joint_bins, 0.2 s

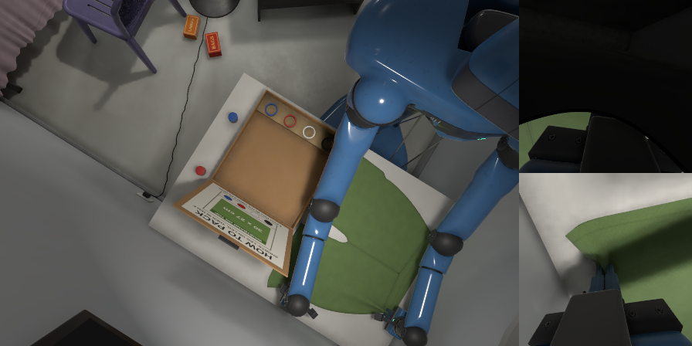R joints 1 48 52 -1 -99 105, 695 -231 18, 1 -1 -100, -96 27 -2, 6. L joints -6 48 51 0 -99 80, 692 153 16, 1 0 -100, 96 -28 1, 7. Torso joints 556. Base. Camera 380 -441 1445, -5 -1 -100, -27 96 0

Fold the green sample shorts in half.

127 119 154 126 120 128 16 129 120 148 131 124 127 23 128 128 128 128
